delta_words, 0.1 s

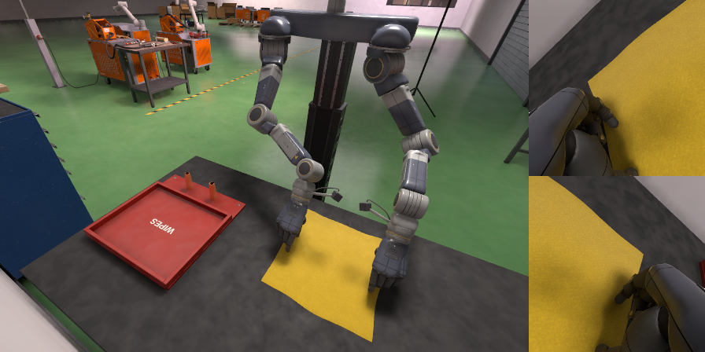R 109 639 512, 0 100 0, -50 0 -86, 35, tips 15 12 124, 15 81 125, 7 44 74, -10 40 66, -21 39 60. L 327 639 385, 0 100 -1, 51 0 86, 35, tips 15 -12 124, 15 -81 125, 6 -44 74, -10 -40 66, -21 -39 59. Base. Camera 654, 2 59 80, 100 -3 0

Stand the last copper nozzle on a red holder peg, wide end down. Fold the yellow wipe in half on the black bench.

R down 3 away 1 tipaway 0 close 17t500506501i500495500m500500500r500500500l500500500 L down 4 tipaway 0 close 16t500495500i500505501m500500500r500500500l500500500 B500500500
